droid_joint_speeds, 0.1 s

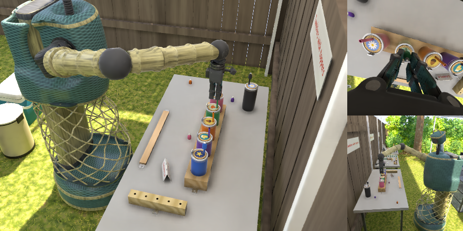R joints 114 25 66 89 111 78 -127, 809 -39 234, 1 0 -100, 7 -100 1, 18. Torso joints 562. Base. Camera 1065 -1313 1147, -27 73 -63, 94 34 -1

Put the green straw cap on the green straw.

[-0.02, 0.01, -0.01, 0.00, -0.02, -0.02, -0.01, 0.93, 0.000, 0.000, 0.000, 0.00]
